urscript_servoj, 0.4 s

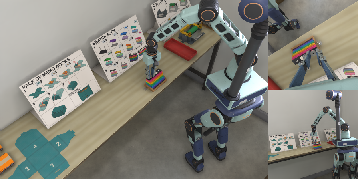R joints -58 39 -10 100 10 42 38, 347 398 102, -1 1 -100, -9 100 1, 23. Torso joints 384. Base. Camera -642 998 1292, 59 -29 -76, -45 -89 -1
servoj([-1.0187, 0.6743, -0.1681, 1.7483, 0.1757, 0.7298, 0.6640])
rq_move(212)
set_torso([0.384])
set_base([0.000, 0.000, 0.0000])

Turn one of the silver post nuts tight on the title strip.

servoj([-1.2060, 0.7157, -0.4184, 1.7486, 0.4101, 0.7634, 1.4417])
rq_move(234)
set_base([0.000, 0.000, -0.0001])
